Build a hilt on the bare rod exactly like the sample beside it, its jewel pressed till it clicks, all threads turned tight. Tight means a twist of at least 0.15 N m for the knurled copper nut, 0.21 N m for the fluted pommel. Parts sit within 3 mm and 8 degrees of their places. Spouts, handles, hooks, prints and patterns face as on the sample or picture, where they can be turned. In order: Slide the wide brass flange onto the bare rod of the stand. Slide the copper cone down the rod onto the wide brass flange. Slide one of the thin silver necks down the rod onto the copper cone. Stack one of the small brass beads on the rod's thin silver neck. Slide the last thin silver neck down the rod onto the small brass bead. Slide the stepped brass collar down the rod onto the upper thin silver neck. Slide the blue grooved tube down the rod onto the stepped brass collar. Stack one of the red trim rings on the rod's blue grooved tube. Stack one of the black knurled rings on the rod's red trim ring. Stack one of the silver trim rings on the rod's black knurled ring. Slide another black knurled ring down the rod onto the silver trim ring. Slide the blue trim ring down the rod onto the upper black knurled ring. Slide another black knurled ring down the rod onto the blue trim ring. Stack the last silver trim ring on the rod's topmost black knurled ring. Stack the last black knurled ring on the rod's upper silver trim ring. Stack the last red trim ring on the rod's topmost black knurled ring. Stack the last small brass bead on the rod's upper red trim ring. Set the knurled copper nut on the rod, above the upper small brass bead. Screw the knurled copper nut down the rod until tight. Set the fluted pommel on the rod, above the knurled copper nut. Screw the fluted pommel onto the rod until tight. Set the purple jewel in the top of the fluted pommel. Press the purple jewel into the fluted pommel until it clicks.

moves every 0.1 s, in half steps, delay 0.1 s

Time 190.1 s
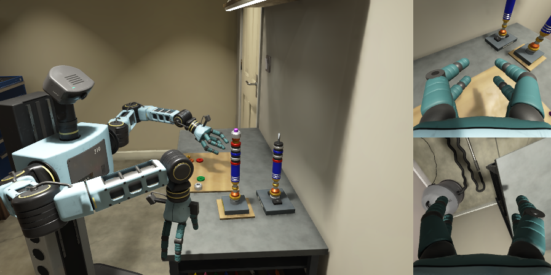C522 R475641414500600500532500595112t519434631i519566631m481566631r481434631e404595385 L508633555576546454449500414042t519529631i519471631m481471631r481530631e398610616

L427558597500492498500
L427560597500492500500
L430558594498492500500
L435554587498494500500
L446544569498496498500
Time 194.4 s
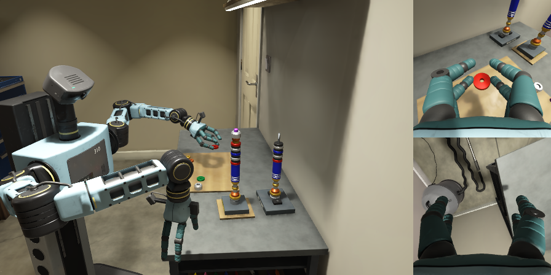C522 R475641414500600500532500595112t519434631i519566631m481566631r481434631e404595385 L505630561577545454449500414022t519520630i519481630m481476631r481523631e392607615

L570414410498508498500
L570414408500508498500
L570414410499508496500
L568414408499508496500
L568414410500508498500
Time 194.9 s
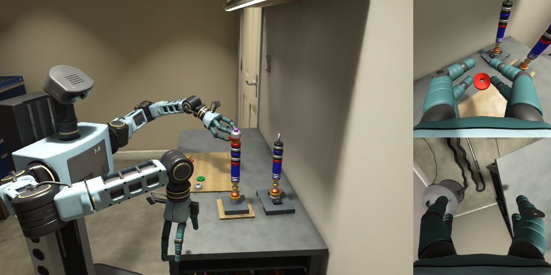C522 R475641414500600500532500595112t519434631i519566631m481566631r481434631e404595385 L520612542573545449443500418022t519520630i519481630m481476631r481523631e420610612

L568414408500508498500
L570414408500508498500
L570416408500508498500
L572420405502508498500
L573430401502508498500
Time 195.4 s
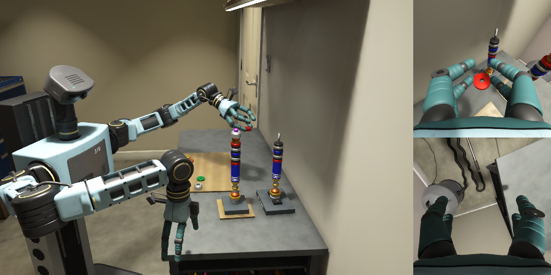C522 R475641414500600500532500595112t519434631i519566631m481566631r481434631e404595385 L536595522570545444438499421022t519520630i519481630m481476631r481523631e448611595

L578448396502508498500
L582468392502508498500
L582488394501508496500
L579502398501506496500
L564508419499504496500
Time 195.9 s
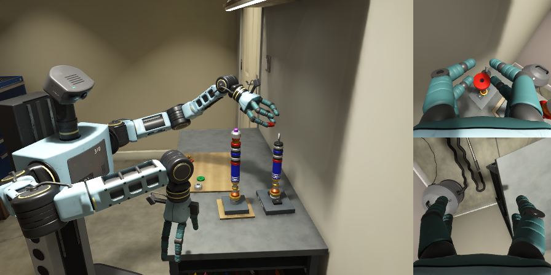C522 R475641414500600500532500595112t519434631i519566631m481566631r481434631e404595385 L553585500566545440433499426022t519520630i519481630m481476631r481523631e463603569

L545506442
L525502470
L510500488502500498500
hold
hold
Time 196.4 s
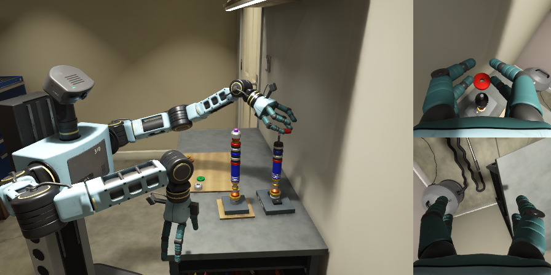C522 R474641413500600500532500595112t519434631i519566631m481566631r481434631e404595385 L562587488565544438431499428022t519520630i519481630m481476631r481523631e466599552

hold
hold
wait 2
L487498510500500498500
L477500518
L472502525500502498500
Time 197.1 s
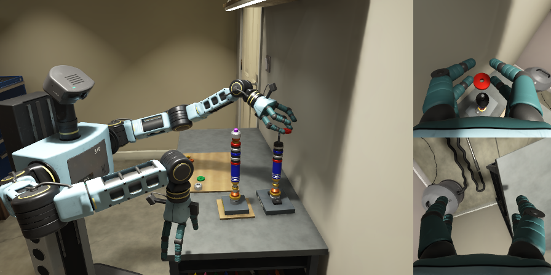C522 R475641413500600500532500595112t519434631i519566631m481566631r481434631e404595385 L562587489565544438431500428022t519520630i519481630m481476631r481523631e466599552

L472504525
L477506518
L485508508
L490510504500500500500
L494512501
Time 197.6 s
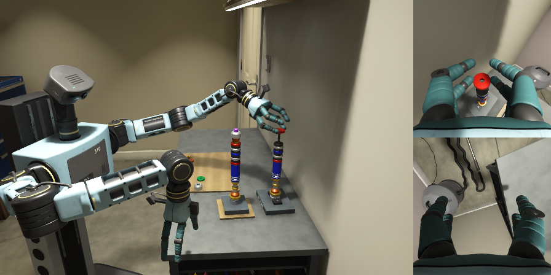C522 R475641414500600500532500595112t519434631i519566631m481566631r481434631e404595385 L558588493565544438431500428022t519520630i519481630m481476631r481523631e465603561

L496518501
L498524500
L498534500
L498540500
L498538500
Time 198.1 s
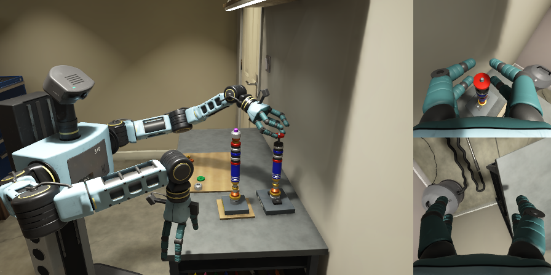C522 R475641414500600500532500595112t519434631i519566631m481566631r481434631e404595385 L558593493565544438431501428022t519520630i519481630m481476631r481523631e465605563

L496528501
hold
hold
hold
L498498500
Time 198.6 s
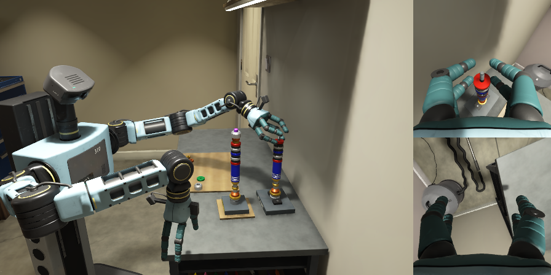C522 R475641414500600500532500595112t519434631i519566631m481566631r481434631e404595385 L557598493565544438431500428022t519520630i519481630m481476631r481523631e465608565

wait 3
Lr500495499
Lt500503500i500497500m500502499r500498499
Lt500508501i500491501m500497500r500504500
Lt500510501i500489502m500494500r500507500
Li500491501m500493500
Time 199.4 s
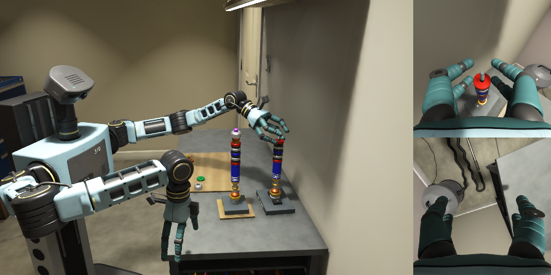C522 R475641414500600500532500595112t519434631i519566631m481566631r481434631e404595385 L558598493565544438431500428032t519525631i519477630m481475631r481525631e465608565

Lt500504500m500495500
hold
Lm500499500
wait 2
L486500512
L472500525
L449504551
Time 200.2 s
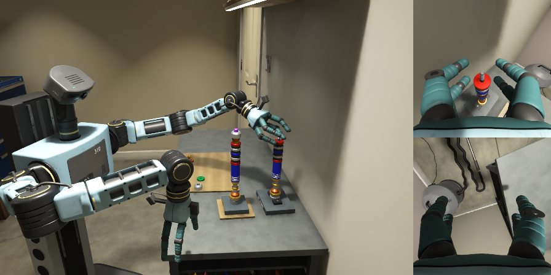C522 R475641414500600500532500595112t519434631i519566631m481566631r481434631e404595385 L557598493565544438431501428044t519530631i519470631m481469631r481530631e465609566

L428510570e463514595
L417522586500500502500
L414538593503500504500
L414550595
L416556597503500506500
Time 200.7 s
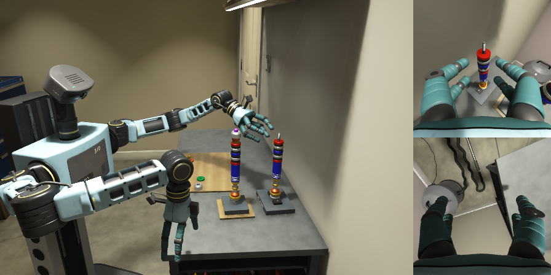C522 R474641414500600500532500595112t519434631i519566631m481566631r481434631e404595385 L544601507566543438431501427044t519530631i519470631m481469631r481530631e456612585

L416556597503500506500
L416556597503500506500
L416558597505500505500
L416558597
L418558596505500505500e373470557
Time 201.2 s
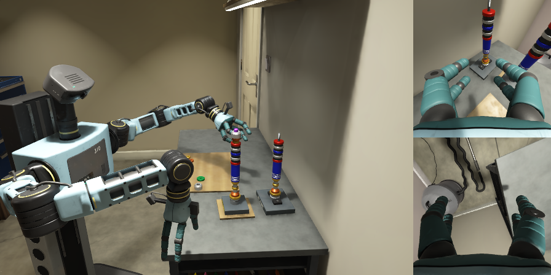C522 R475641414500600500532500595112t519434631i519566631m481566631r481434631e404595385 L527613528565546440432500427044t519530631i519470631m481469631r481530631e434613606

L418556596e371468543
L418556596503498506500e373474531
L419556598
L417556599503498506500
L417556599
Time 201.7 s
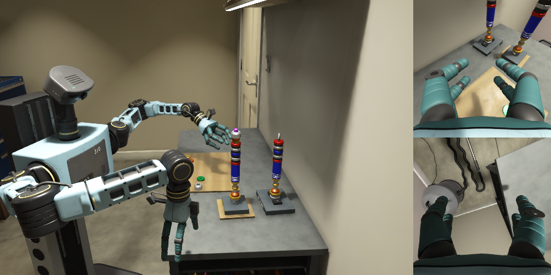C522 R475641414500600500532500595112t519434631i519566631m481566631r481434631e404595385 L510625548565549442433501426044t519530631i519470631m481469631r481530631e407606615

L418556596503500504500
L418556596503500504500
L418558596503500506500
L418558596503498506500
L418558596
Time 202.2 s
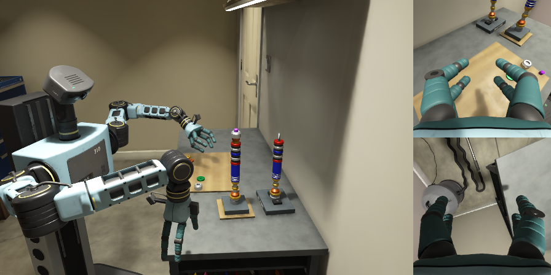C522 R475641414500600500532500595112t519434631i519566631m481566631r481434631e404595385 L493637568564552443433500425044t519530631i519470631m481469631r481530631e383608614

L418556596503498504500
L420556594505500503500
L423552589505500505500
L437544573
L454532552
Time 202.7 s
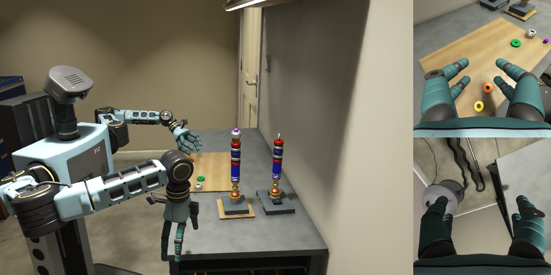C522 R474641414500600500532500595112t519434631i519566631m481566631r481434631e404595385 L477649588563554445434500425044t519530631i519470631m481469631r481530631e366614608

L472518529
hold
L495502505
hold
hold
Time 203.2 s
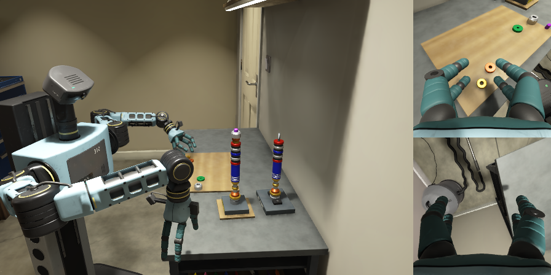C522 R475641414500600500532500595112t519434631i519566631m481566631r481434631e404595385 L471653595563555445434500425044t519530631i519470631m481469631r481530631e363616606

hold
L498510498t500495500i500505500m500505500r500495500
L498520498500498500500
L498526500t500495500m500505500r500495500
L498522500t500498500
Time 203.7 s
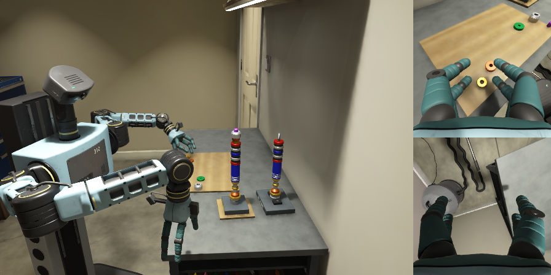C522 R475641414500600500532500595112t519434631i519566631m481566631r481434631e404595385 L471656595563556446435500424037t519526631i519473631m481473631r481527631e363616606

L498514500t500496499i500506499m500506499r500494499
L498506498t500498500i500503500m500503500r500497500
L498502498t500496499i500506499m500506499r500494499
Lt500501500i500499500m500499500r500501500
hold
Li500497501m500497501r500503501
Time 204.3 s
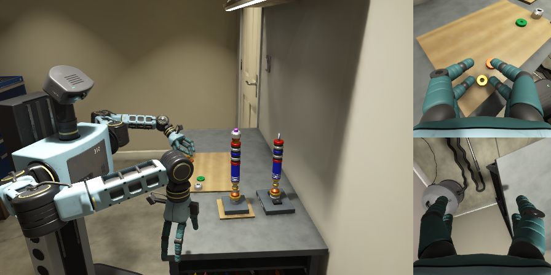C522 R475641414500600500532500595112t519434631i519566631m481566631r481434631e404595385 L471658595563556446435500424029t519523631i519478630m481478630r481522630e363617606

L498500498t500489501i500510501m500511501r500489501
L498502498502500500500m500511500r500489500
L498504498t500491500i500509500m500509500r500492500
Lt500500499i500503498m500504498r500495498
L498504500
hold
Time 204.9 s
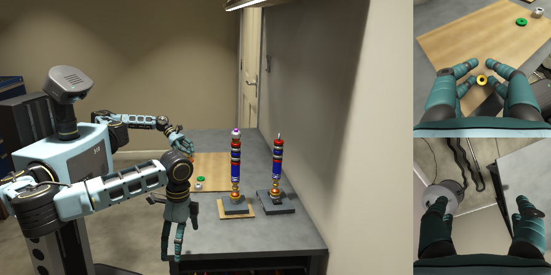C522 R474641414500600500532500595112t519434631i519566631m481566631r481434631e404595385 L471658595563556446435500424011t519513631i519486631m481482632r481518632e363617606

Lm500505498r500496498
hold
hold
hold
L498486500
L501468496
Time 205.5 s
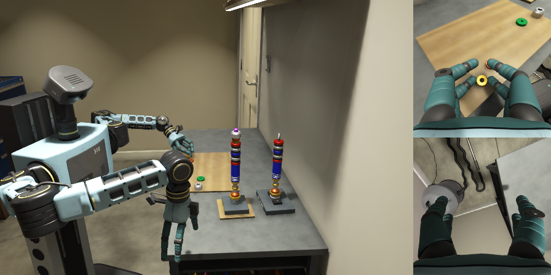C522 R474641413500600500532500595112t519434631i519566631m481566631r481434631e404595385 L471659595563556446435500424013t519516631i519486630m481482631r481518631e363617606

L517442477
L535424456500498500500e523476515
L556420430
L569424416500496500500
L576426409500494498500
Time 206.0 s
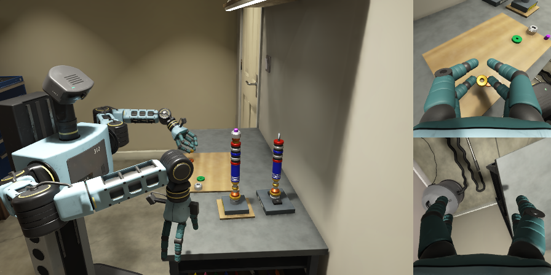C522 R475641414500600500532500595112t519434631i519566631m481566631r481434631e404595385 L478646587563557447436500424013t519516631i519486630m481482631r481518631e366613608

L578428404500494498500
L577428402498494498500
L577428402498494498500
L577428402
L579428402499494496500
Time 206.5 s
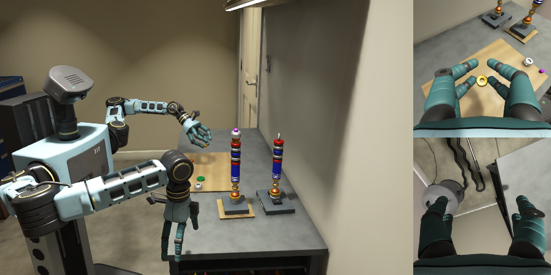C522 R475641414500600500532500595112t519434631i519566631m481566631r481434631e404595385 L495632568565557450439500421013t519516631i519486630m481482631r481518631e382602613

L579426402499494496500
L579426402
L579426402498494498500e645538493
L580428404498494498500
L580426408497492496500
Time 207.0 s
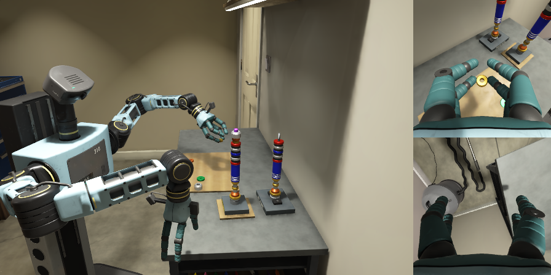C522 R475641414500600500532500595112t519434631i519566631m481566631r481434631e404595385 L512617547566558452441500419013t519516631i519486630m481482631r481518631e408599614

L581426410497492496500e687614419
L581426410497490496500
L580426406
L579426400500492498500
L577426398502492498500
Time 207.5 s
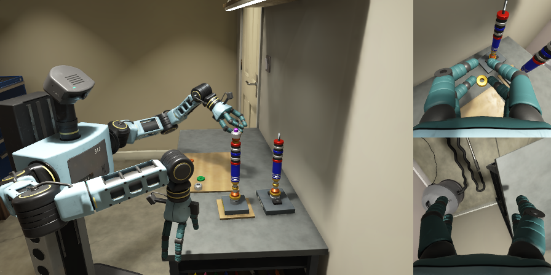C522 R475641414500600500532500595112t519434631i519566631m481566631r481434631e404595385 L529603529569556454445499417013t519516631i519486630m481482631r481518631e445619598

L577426398
L577430400502494498500
L579438400502494498500
L583450397502492498500
L583468397501492496500
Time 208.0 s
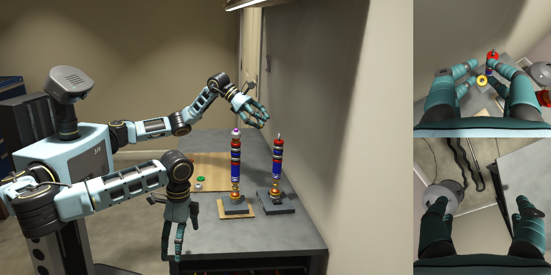C522 R475641414500600500532500595112t519434631i519566631m481566631r481434631e404595385 L547589508570557457448499415013t519516631i519486630m481482631r481518631e463611570

L581484402501492496500
L566494420
L548498444
L525500470
L510500488
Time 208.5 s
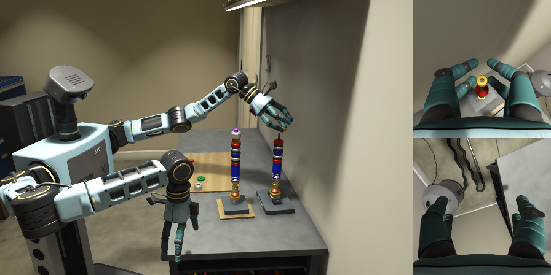C522 R475641413500600500532500595112t519434631i519566631m481566631r481434631e404595385 L561586490571557459451499413013t519516631i519486630m481482631r481518631e465598545

hold
hold
hold
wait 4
L489500506500498500500
L482500511
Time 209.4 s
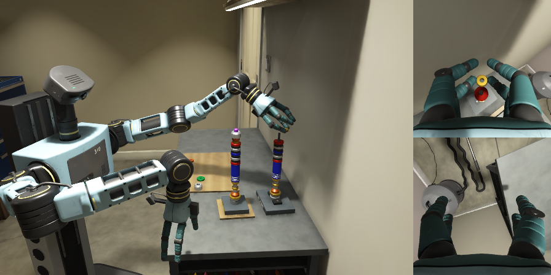C522 R475641413500600500532500595112t519434631i519566631m481566631r481434631e404595385 L562587490572556460451500413013t519516631i519486630m481482631r481518631e465596543

L476502516
L476504516
L482506513
L487508508
L492510503
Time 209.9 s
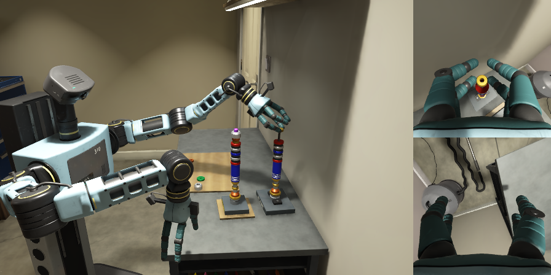C522 R475641414500600500532500595112t519434631i519566631m481566631r481434631e404595385 L559587492573556461452500412013t519516631i519486630m481482631r481518631e466600548

L496510501
L496514501
L498518500
L498528500
L498532500
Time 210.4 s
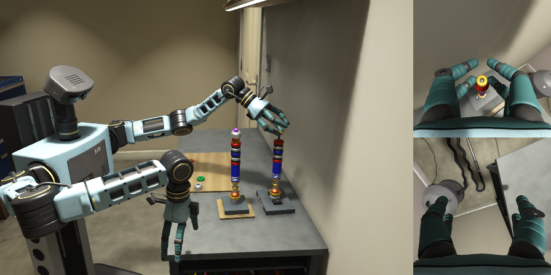C522 R475641414500600500532500595112t519434631i519566631m481566631r481434631e404595385 L558591492573556460452500412013t519516631i519486630m481482631r481518631e466603550

L496530501
L496522503
L496512501
hold
hold
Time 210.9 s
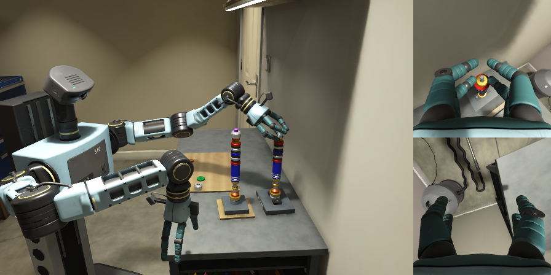C522 R475641414500600500532500595112t519434631i519566631m481566631r481434631e404595385 L558596492573556460452500412013t519516631i519486630m481482631r481518631e467607553

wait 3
Lt500501500i500499500m500503499r500496499
Lt500504500i500495501m500499499r500501500
Lt500508500i500491501m500495500r500505500
Lt500508500i500490501m500494500r500507500
Li500493501
hold
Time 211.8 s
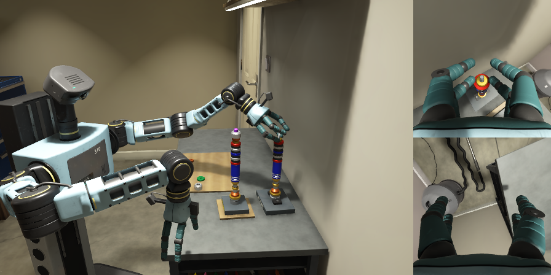C522 R475641414500600500532500595112t519434631i519566631m481566631r481434631e404595385 L558596492573556460452500412027t519523631i519479630m481478631r481522631e467607553

Lr500501500
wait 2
L483500509
L465500520
L437504539
L416512556500502500500e486546587
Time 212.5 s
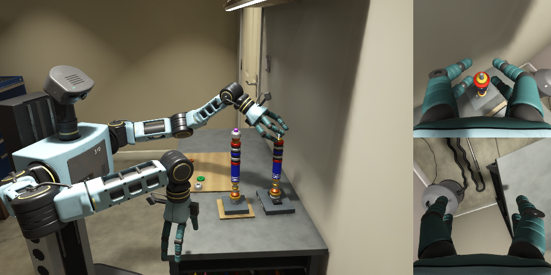C522 R475641413500600500532500595112t519434631i519566631m481566631r481434631e404595385 L556596493573556460452500412033t519525631i519476631m481476631r481525631e467608555

Re502504502 L405528576500506500500e473556608
L407544588500508500500
L412556595500512502500
L414564597500512502500
L417566599500512502500
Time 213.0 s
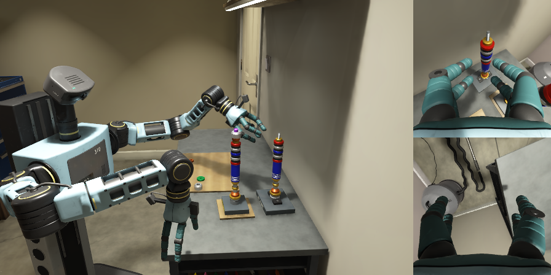C522 R475641414500600500532500595112t519434631i519566631m481566631r481434631e404596385 L539602509572555458449500414033t519525631i519476631m481476631r481525631e460619578

L415566599500512502500
L415564599502512502500
L414564597502514502500
L414564595502514502500
L414564593501514504500
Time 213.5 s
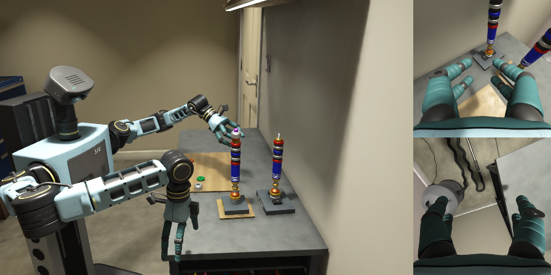C522 R475641414500600500532500595112t519434631i519566631m481566631r481434631e404596385 L522616529569555452442501418033t519525631i519476631m481475631r481525631e435617606

L416562597501512504500e341382530
L419560600498510502500e355434515
L420562604498508500500
L420564604498510500500
L419564602500510500500
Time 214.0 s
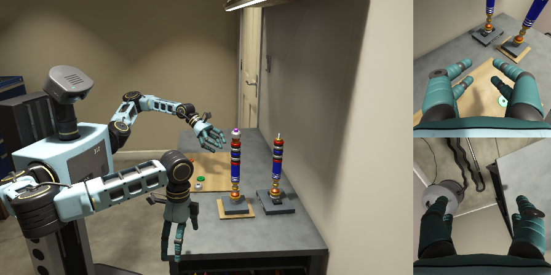C522 R474641414500600500532500595112t519434631i519566631m481566631r481434631e404596385 L504630549563556446435500424033t519525631i519476631m481475631r481525631e401596614

L419564600500512500500
L416564597500512500500
L416564597500512502500
L418562594500512502500
L423560587500512502500
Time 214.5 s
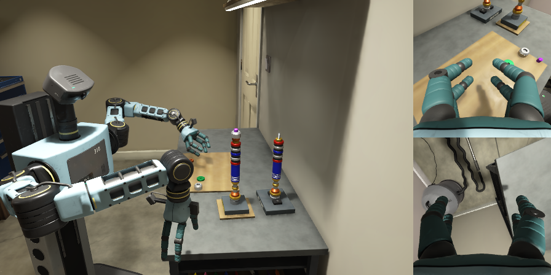C522 R475641414500600500532500595112t519434631i519566631m481566631r481434631e404596385 L487643570559555441429501429033t519525631i519476631m481475631r481525631e379604613

L439548571
L454536552500506500500
L473520531
hold
L495502505
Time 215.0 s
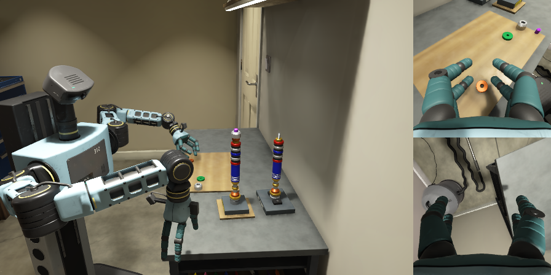C522 R475641414500600500532500595112t519434631i519566631m481566631r481434631e404596385 L475653583556555438426500433033t519525631i519476631m481475631r481525631e369611610

hold
hold
L498498500
L498504500
L496516501502502502500
L496524501
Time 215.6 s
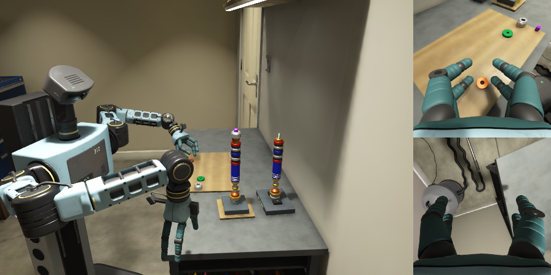C522 R475641414500600500532500595112t519434631i519566631m481566631r481434631e404596385 L475654584555555438425500433033t519525631i519476631m481475631r481525631e369611609

L498526500
L498520498
hold
hold
hold
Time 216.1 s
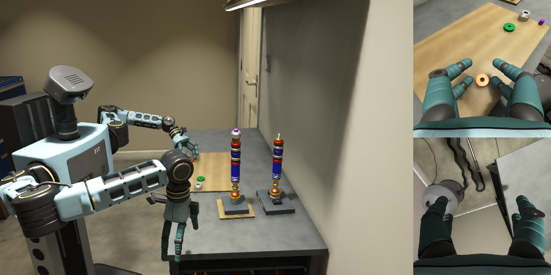C522 R475641414500600500532500595112t519434631i519566631m481566631r481434631e404596385 L475658584555556438425500434033t519525631i519476631m481475631r481525631e370611610

hold
L498502498t500489500i500512500m500512500r500488500
L498506498498498500500
Lt500489500i500508500
Lt500502499i500502498m500504498r500497498
L500504498500500500500t500504499i500500498m500505497r500496497
hold
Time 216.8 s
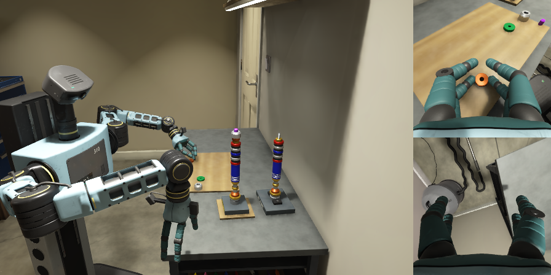C522 R474641414500600500532500595112t519434631i519566631m481566631r481434631e404596385 L475658584555556438425500433012t519514631i519486631m481480632r481519632e370612610

Lt500501500
L498504500
hold
L498500500
L498484500
L503464495
L520438476500498500500
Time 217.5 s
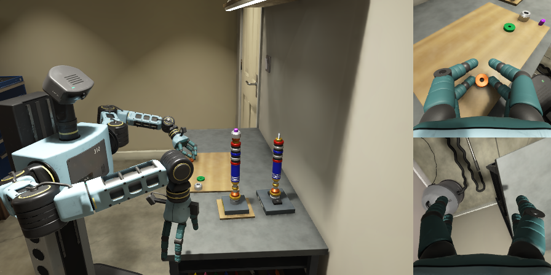C522 R475641414500600500532500595112t519434631i519566631m481566631r481434631e404596385 L475658584555556438425500434016t519518630i519486629m481480631r481520630e370612610

L541420453500496500500
L561416429500492498500
L574418417500492498500
L579420410500490498500
L580420408498490498500
